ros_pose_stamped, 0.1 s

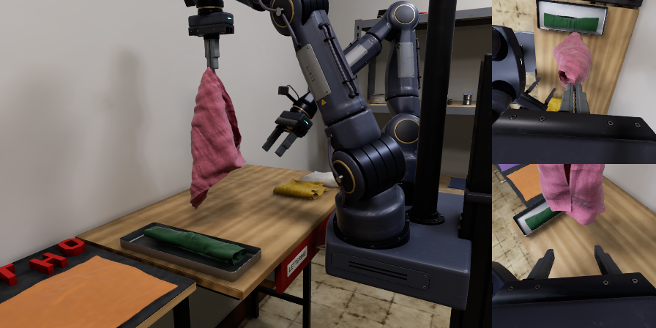R 372 9 1011, 39 57 -72, 83 -56 1, 70. L 483 129 1249, 0 0 -100, 100 2 0, 2. Base. Camera -111 920 1219, 52 -82 -24, -85 -53 -3
right_pose: {position: {x: 0.3720, y: 0.0091, z: 1.0112}, orientation: {x: -0.818, y: -0.438, z: -0.331, w: 0.173}}
right_gripper: {position: 0.0699}
left_pose: {position: {x: 0.4834, y: 0.1287, z: 1.2489}, orientation: {x: 0.700, y: 0.714, z: 0.002, w: 0.000}}
left_gripper: {position: 0.0024}
base: {forward: 0.0000, left: 0.0000, turn_left: 0.000}

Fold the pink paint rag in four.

right_pose: {position: {x: 0.3721, y: 0.0092, z: 1.0112}, orientation: {x: -0.818, y: -0.438, z: -0.331, w: 0.173}}
left_pose: {position: {x: 0.4834, y: 0.1288, z: 1.2490}, orientation: {x: 0.700, y: 0.714, z: 0.002, w: 0.000}}
left_gripper: {position: 0.0032}
base: {forward: 0.0000, left: -0.0001, turn_left: 0.000}
